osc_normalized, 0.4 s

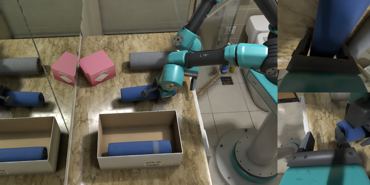R 594 -140 62, 40 70 -59, 92 -34 21, 62. L 706 -165 46, 8 -40 -91, -7 -91 40, 75. Camera 1064 587 1093, -20 -58 -79, -94 34 -1

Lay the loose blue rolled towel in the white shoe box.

[0.010, 0.000, 0.000, 0.000, 0.000, 0.000, -0.31, 0.000, 0.001, 0.000, 0.000, 0.000, 0.000, -0.15]
